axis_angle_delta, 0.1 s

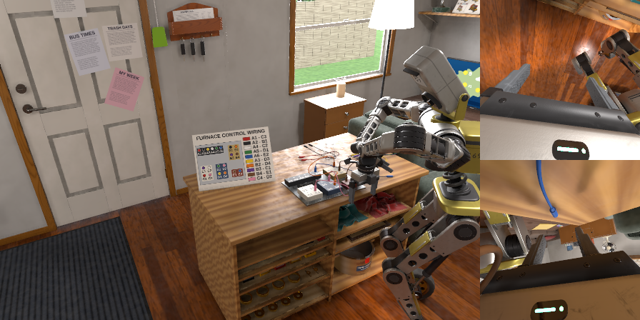R 182 -302 60, -80 -17 -57, 20 -98 0, 58. L 331 190 170, 0 0 -100, -72 -70 0, 110. Base. Camera 426 1515 990, 28 -85 -45, -96 -28 -5

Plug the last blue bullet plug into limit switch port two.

right position: -0.1 0.0 -1.3; rotation: 0.17 -0.80 -0.57 0.1; gripper: 2.5
base: 0.0 0.0 0.0
